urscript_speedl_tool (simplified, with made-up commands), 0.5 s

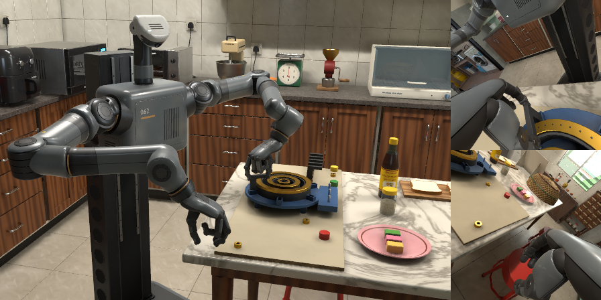R -34 558 1061, 0 100 0, 100 0 8, 30, tips 17 23 123, 26 70 125, 6 70 124, -13 40 66. L 127 562 1532, 0 100 2, 89 -1 46, 32, tips 16 -13 124, 26 -79 125, 6 -45 63, -14 -42 56. Base. Camera 681, 1 29 96, 100 -2 0

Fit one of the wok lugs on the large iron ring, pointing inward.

right: speedl(in_tool([0.000, 0.000, 0.000, 0.00, 0.00, 0.00]), a=5)
right: rq_move(173)
right: set_thumb([0.000, 0.000, 0.000])
right: set_index([0.000, 0.000, 0.000])
right: set_middle([0.000, 0.000, 0.000])
right: set_ring([0.000, 0.000, 0.000])
left: speedl(in_tool([0.000, 0.000, -0.001, 0.00, 0.00, 0.00]), a=5)
left: rq_move(143)
left: set_thumb([-0.002, 0.039, 0.003])
left: set_index([0.005, -0.037, 0.004])
left: set_middle([0.000, 0.002, 0.008])
left: set_ring([0.000, 0.001, 0.007])
set_base([0.000, 0.000, 0.000])
